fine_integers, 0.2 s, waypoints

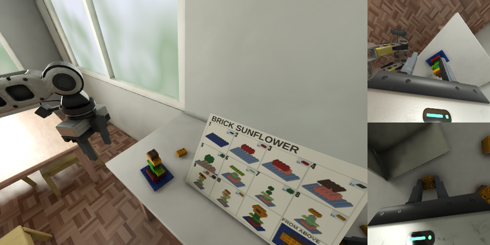R 281 -422 768, 33 33 -88, 70 -71 0, 30. L 383 292 969, 0 0 -100, 100 -5 0, 55. Base. Camera 128 9 1258, 82 9 -57, 11 -99 0
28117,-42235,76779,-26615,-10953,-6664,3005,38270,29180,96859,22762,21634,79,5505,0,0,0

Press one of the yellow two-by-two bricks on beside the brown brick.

26980,-42722,84816,-26578,-11036,-6613,2048,38347,29151,96913,22752,21629,84,5505,-2,2,3
